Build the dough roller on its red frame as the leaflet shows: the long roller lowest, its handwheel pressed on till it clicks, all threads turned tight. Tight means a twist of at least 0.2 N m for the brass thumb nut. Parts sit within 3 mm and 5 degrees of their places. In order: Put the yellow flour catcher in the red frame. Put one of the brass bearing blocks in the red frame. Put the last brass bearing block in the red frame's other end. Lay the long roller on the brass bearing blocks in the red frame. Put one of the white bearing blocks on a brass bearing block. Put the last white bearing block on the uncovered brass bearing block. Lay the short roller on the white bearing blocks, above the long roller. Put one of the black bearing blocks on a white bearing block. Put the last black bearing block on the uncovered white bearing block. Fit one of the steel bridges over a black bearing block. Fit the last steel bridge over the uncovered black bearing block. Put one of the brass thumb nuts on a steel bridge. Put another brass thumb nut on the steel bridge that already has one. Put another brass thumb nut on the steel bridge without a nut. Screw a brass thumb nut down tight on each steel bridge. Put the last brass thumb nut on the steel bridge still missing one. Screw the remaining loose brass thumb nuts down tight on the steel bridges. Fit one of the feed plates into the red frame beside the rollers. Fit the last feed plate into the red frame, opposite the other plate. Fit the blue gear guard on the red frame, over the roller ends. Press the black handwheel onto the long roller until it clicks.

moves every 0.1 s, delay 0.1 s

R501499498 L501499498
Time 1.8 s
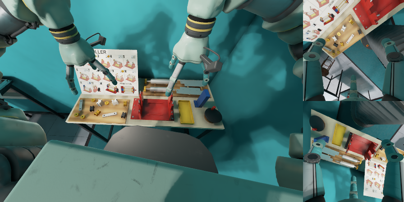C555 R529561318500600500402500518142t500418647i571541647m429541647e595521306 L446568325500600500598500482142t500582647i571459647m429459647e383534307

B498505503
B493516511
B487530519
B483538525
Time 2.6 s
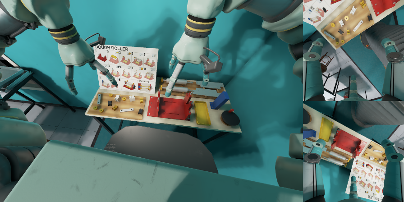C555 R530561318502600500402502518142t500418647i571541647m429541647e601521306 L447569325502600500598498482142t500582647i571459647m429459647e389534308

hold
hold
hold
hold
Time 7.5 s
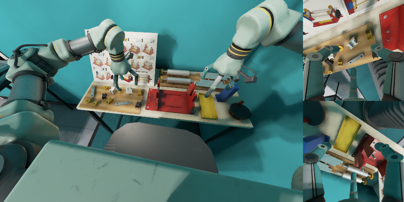C555 R574585331499600500401499514114t500433648i555532649m445532648e625535285 L467599350500600499600500504082t500555647i540477646m460477646e402552324

R510558501i507504498 L505507506t500491499i489506487m511506487
R502549499t500498499 Lt500489495i490506491m510506491
R499534499 Lt500488491i497502495m503502495
R499522499 Lt500488489i497502499m503502499
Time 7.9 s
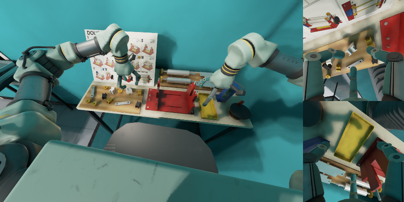C555 R578603332500600500401500513127t500428647i562536647m438536647e629546282 L469602352500600500600500506052t500542643i526485633m474485633e405554326

R499511499 Lt500488492i499500500m501500500
Lt500489498i490506496m510506496
Lt500505504i499501500m501501500
Lt500504500
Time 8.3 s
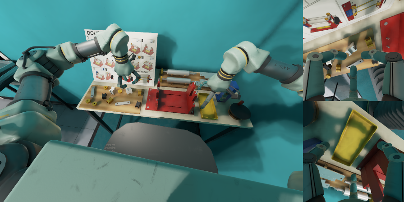C555 R578607332500600500401500513128t500428646i562536647m438536647e629549283 L469602353500600500600500506035t500527635i521488631m479488631e405554326

Lt500500496
hold
Li496502498m504502498
Lt500490496i485508491m515508491
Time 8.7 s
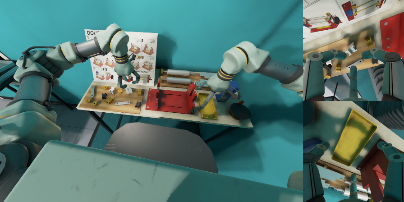C555 R578607332500600500401500513128t500428646i562536647m438536647e629549283 L469602352500600500600500506040t500530633i524487633m476487633e405554326

Lt500499500i501499500m499499500
hold
hold
Li504498502m496498502
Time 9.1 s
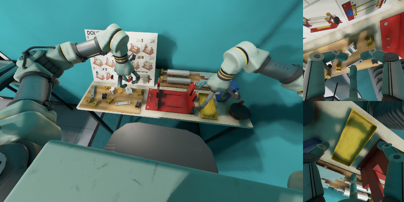C555 R578607332500600500401500513128t500428646i562536647m438536647e629549283 L469602353500600500600500506036t500527632i522487631m478487631e405554326

R500498498 L500497498
R500497498
hold
hold
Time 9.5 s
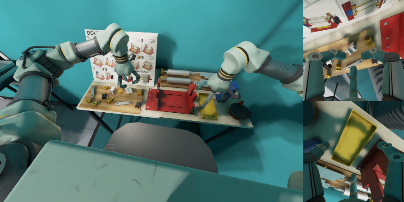C555 R578607331500600500401500513128t500428646i562536647m438536647e629549282 L469602352500600500600500506040t500528633i524486633m476486633e405554326

hold
hold
R499509498500499501500
R499519497
R499528496
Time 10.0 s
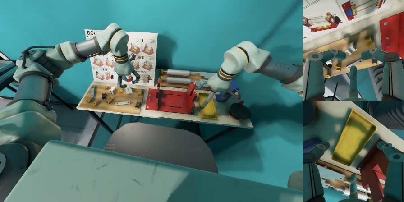C555 R578608331500600500401500513128t500428646i562536647m438536647e629549282 L469602352500600500600500506040t500528633i524486633m476486633e405554326

R500530497
R500525498
R500519499
hold
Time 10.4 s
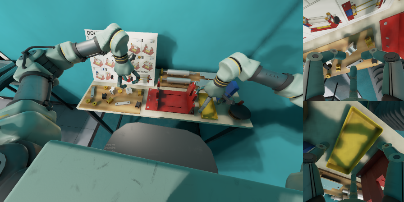C555 R578617331499600500401499512128t500428646i562536647m438536647e629555282 L469602352500600500600500506040t500528633i524486633m476486633e405554326

hold
hold
Rt500507500i497498499m502498499
Rm503498499
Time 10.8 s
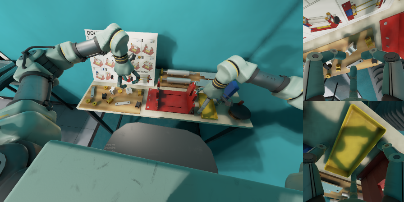C555 R578619331499600500401499512127t500428646i562536647m438536647e629556282 L469602352500600500600500506040t500528633i524486633m476486633e405554326

Ri496498500m503498500
Ri495497500m505497500
Ri495497500m505497500
Rt500501500i495497500
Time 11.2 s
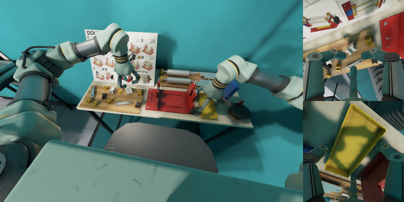C555 R578619331499600500401499512115t500435646i556533646m443533647e629556282 L469602352500600500600500506040t500528633i524486633m476486633e405554326

Rt500502500i495497500m505497500
Rt500503500i495497500m505497500
Rt500504500i495497500m505497500
Rt500499500i499499500m505497500
Rm505497500
